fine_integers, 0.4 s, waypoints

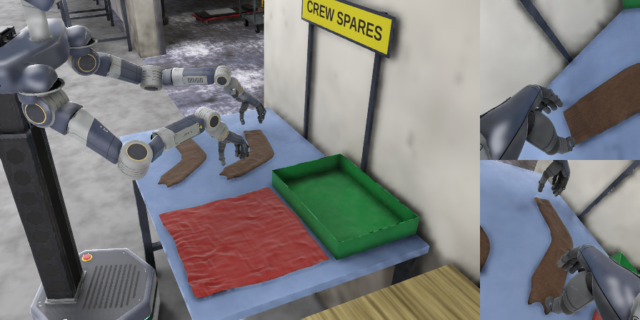R 613 5 861, 0 0 -100, 73 68 0, 60, tips 15 9 124, 21 83 126, 4 85 125, -12 85 122, -27 89 109. L 711 308 862, 0 0 -100, -99 -16 0, 60, tips 15 -9 124, 21 -83 126, 4 -85 125, -12 -85 122, -27 -89 109. Base. Camera 604 -1459 1724, 2 86 -51, 100 -4 -2
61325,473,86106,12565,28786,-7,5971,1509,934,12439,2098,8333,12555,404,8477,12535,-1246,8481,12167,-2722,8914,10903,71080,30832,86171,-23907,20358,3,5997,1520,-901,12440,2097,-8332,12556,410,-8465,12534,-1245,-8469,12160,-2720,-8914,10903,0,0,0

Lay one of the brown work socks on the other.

61140,152,83220,12601,28761,-7,3059,1505,2568,12444,2096,7087,12566,405,7056,12540,-1246,7261,12175,-2732,7034,10902,71092,30447,83349,-23877,20392,-9,3077,1514,-2545,12445,2095,-7086,12567,411,-7044,12539,-1245,-7244,12169,-2730,-7033,10902,-18,-22,1
